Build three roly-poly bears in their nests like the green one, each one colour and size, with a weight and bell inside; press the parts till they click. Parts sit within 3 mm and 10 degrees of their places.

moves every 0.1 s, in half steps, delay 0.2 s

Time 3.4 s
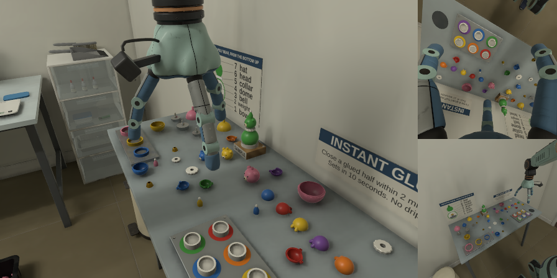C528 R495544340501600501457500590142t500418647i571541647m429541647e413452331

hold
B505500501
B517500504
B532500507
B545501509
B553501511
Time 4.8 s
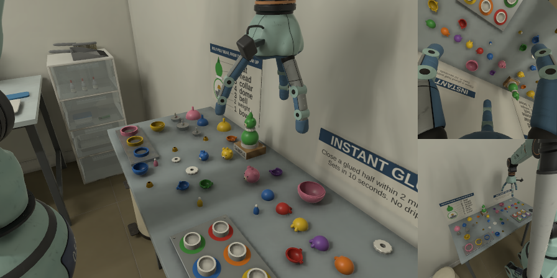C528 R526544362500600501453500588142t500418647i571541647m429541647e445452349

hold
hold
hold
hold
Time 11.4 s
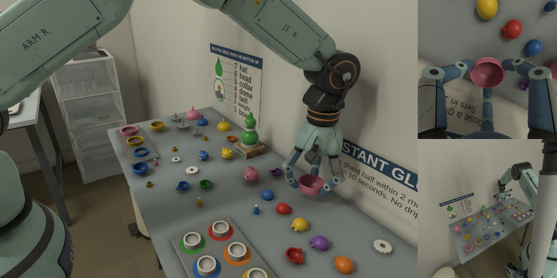C528 R556594379500600500445500584054t500466646i530518646m470518646e483486360

R432468548
R421478555
R413486558
R411494559
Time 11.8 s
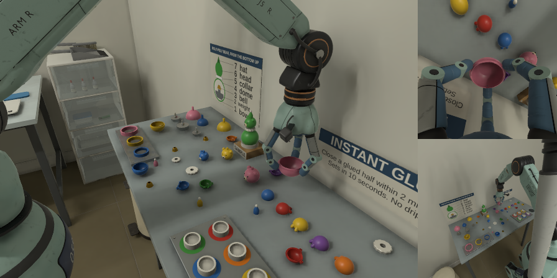C528 R542587388501600500445500584054t500466646i530518646m470518646e473476364

R411498561
R413498560
R411500561
R411500559
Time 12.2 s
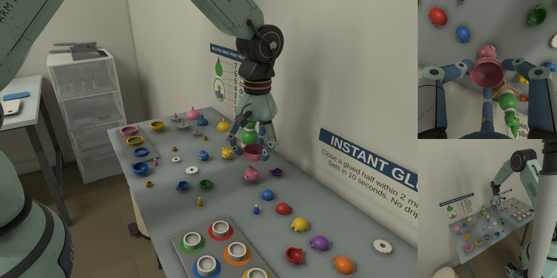C528 R520586403501600500445500584054t500466646i530518646m470518646e463468368

R411500561
R413500560
R413502560
R413502558
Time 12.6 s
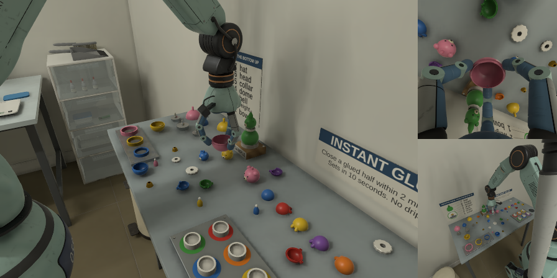C528 R500586416501600500445500584054t500466646i530518646m470518646e454464373

R411504559
R413502560
R413502560
R413502560
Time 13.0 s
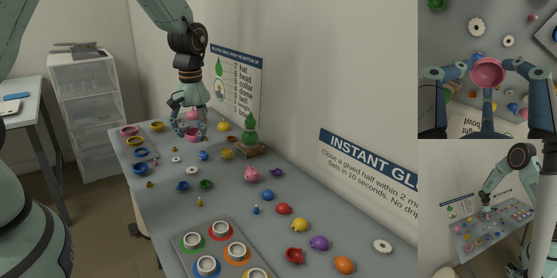C528 R481586429500600500446500584054t500466646i530518646m470518646e447462378

R413502560
R413502560
R413502558
R413502558
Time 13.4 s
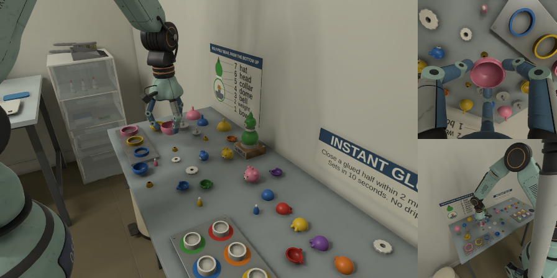C528 R463587441500600500445500584054t500466646i530518646m470518646e440462384

R413502560
R413502560
R413502560
R423502553
